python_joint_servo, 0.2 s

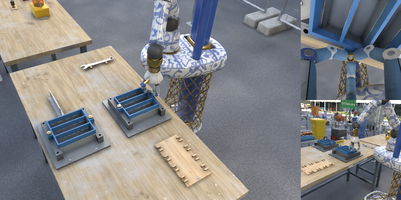R joints -52 26 4 118 -2 37 143, 283 328 81, -1 0 -100, 7 -100 0, 13, tips 0 -15 131, 13 7 132, -12 7 132. Torso joints 575. Base. Camera 737 1309 1031, -30 -67 -68, -93 37 5
arm.servo_j([-0.908, 0.450, 0.070, 2.064, -0.032, 0.638, 2.496])
arm.gripper.move(0.013)
arm.move_thumb(0.000, -0.015, 0.131)
arm.move_index(0.013, 0.007, 0.132)
arm.move_middle(-0.012, 0.007, 0.132)
torso.move(0.575)
base.move(0.000, 0.000, 0.000)

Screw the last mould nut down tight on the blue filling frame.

arm.servo_j([-0.909, 0.454, 0.071, 2.062, -0.033, 0.635, 2.496])
arm.gripper.move(0.016)
arm.move_thumb(0.000, -0.017, 0.131)
arm.move_index(0.014, 0.007, 0.132)
arm.move_middle(-0.014, 0.008, 0.132)
